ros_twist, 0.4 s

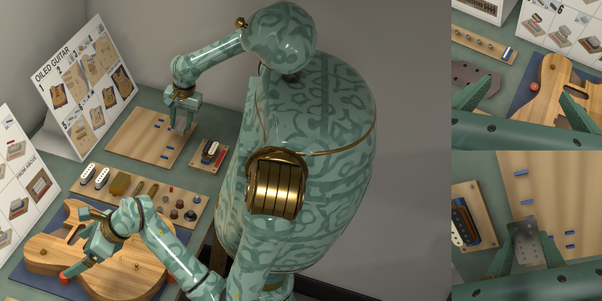R 306 -466 69, 1 -1 -100, 99 -17 1, 41. L 446 181 156, 65 0 -76, 0 -100 -1, 110. Base. Camera 125 1158 1341, 1 -77 -64, -99 -11 11

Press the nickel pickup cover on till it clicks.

right_twist: {linear: {x: -0.190, y: 0.102, z: -0.006}, angular: {x: -0.01, y: -0.02, z: -0.06}}
right_gripper: {position: 0.031}
left_twist: {linear: {x: 0.000, y: 0.000, z: 0.000}, angular: {x: 0.00, y: 0.00, z: 0.00}}
left_gripper: {position: 0.110}
cmd_vel: {linear: {x: 0.000, y: 0.000}, angular: {z: 0.000}}
